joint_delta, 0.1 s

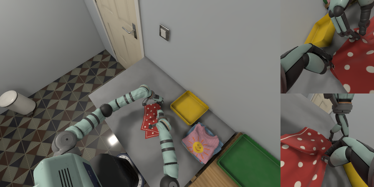R joints 82 20 -66 63 79 -48 27, 616 103 34, 3 16 -99, 67 73 14, 0, tips 14 38 102, 14 49 105, 4 46 104. L joints 62 30 -21 59 80 -75 -4, 688 178 24, 4 -4 -100, -75 66 -5, 0, tips 14 -37 102, 22 -47 105, 4 -43 104. Torso joints 193. Base. Camera 394 -127 983, 22 43 -88, 78 -61 -11

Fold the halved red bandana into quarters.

R500497499497496502501500t502519490i503482492m500493497 L497500499504492507501500t501481489i494517492m499504498
